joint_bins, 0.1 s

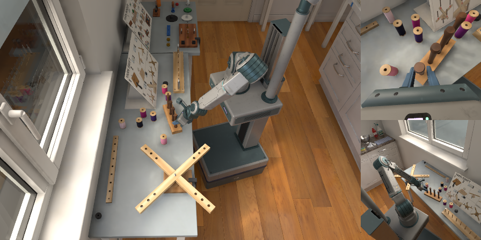R joints -71 49 -44 134 137 -6 128, 446 95 847, 40 -42 -81, -72 -69 0, 29. Torso joints 539. Base. Camera 701 989 2065, -18 -58 -79, -96 29 0

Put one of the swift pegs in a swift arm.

129 131 128 127 128 130 128 68 128 128 128 128
